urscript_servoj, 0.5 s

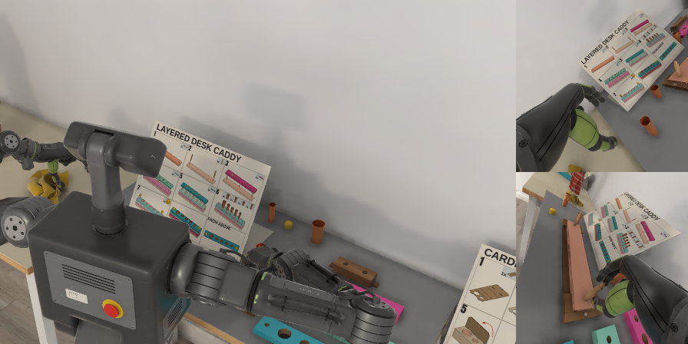R joints 42 83 -68 134 61 -25 10, 354 -193 85, 14 20 -97, 65 72 24, 28, tips 15 27 124, 24 70 125, 6 69 125, -10 42 60, -22 40 55. L joints -20 74 27 103 111 -52 -39, 442 403 183, 26 -24 -94, -77 54 -35, 70, tips 15 -5 124, 24 -89 125, 6 -90 125, -10 -40 66, -21 -39 59. Torso joints 461. Base. Camera -853 -616 1300, 78 28 -57, 36 -93 4
servoj([0.7330, 1.4404, -1.1919, 2.3378, 1.0639, -0.4347, 0.1807]) # right
rq_move(181) # right
set_thumb([0.015, 0.027, 0.124]) # right
set_index([0.024, 0.070, 0.125]) # right
set_middle([0.006, 0.069, 0.125]) # right
set_ring([-0.010, 0.042, 0.060]) # right
set_little([-0.022, 0.040, 0.055]) # right
servoj([-0.3479, 1.2837, 0.4673, 1.8025, 1.9376, -0.9012, -0.6817]) # left
rq_move(70) # left
set_thumb([0.015, -0.005, 0.124]) # left
set_index([0.024, -0.089, 0.125]) # left
set_middle([0.006, -0.090, 0.125]) # left
set_ring([-0.010, -0.040, 0.066]) # left
set_little([-0.021, -0.039, 0.059]) # left
set_torso([0.461])
set_base([0.000, 0.000, 0.0000])

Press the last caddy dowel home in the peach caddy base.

servoj([0.8135, 1.4775, -1.1349, 2.3836, 1.2054, -0.5843, 0.1330]) # right
rq_move(180) # right
set_thumb([0.016, 0.025, 0.125]) # right
set_index([0.024, 0.068, 0.125]) # right
set_middle([0.006, 0.068, 0.125]) # right
set_ring([-0.010, 0.040, 0.065]) # right
set_little([-0.021, 0.038, 0.058]) # right
rq_move(69) # left
set_thumb([0.015, -0.004, 0.124]) # left
set_index([0.024, -0.088, 0.125]) # left
set_ring([-0.010, -0.041, 0.066]) # left
set_little([-0.021, -0.040, 0.059]) # left
